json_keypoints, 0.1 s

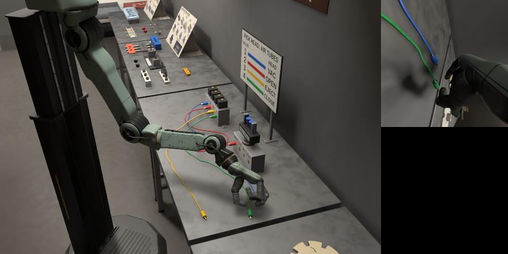R 758 -98 916, 26 -67 -70, 94 33 3, 16, tips 22 32 129, 23 81 130, 8 53 90, -14 49 80. Base. Camera 956 -1050 1862, -34 77 -53, 92 38 -4
{"arm": {"points": [727.4, -17.8, 999.9, 741.1, -103.8, 915.4, 775.0, -91.8, 916.4], "thumb": [22.2, 31.7, 128.9], "index": [23.4, 80.9, 130.0], "middle": [8.2, 52.7, 89.6], "ring": [-13.6, 48.5, 79.6]}, "base": [0.0, 0.0, 0.000]}

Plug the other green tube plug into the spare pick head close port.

{"arm": {"points": [727.8, -20.8, 990.8, 741.5, -106.8, 906.3, 775.4, -94.8, 907.3], "index": [23.4, 81.0, 129.9], "middle": [8.3, 52.6, 89.1], "ring": [-13.6, 48.5, 79.7]}, "base": [0.2, 0.0, 0.000]}
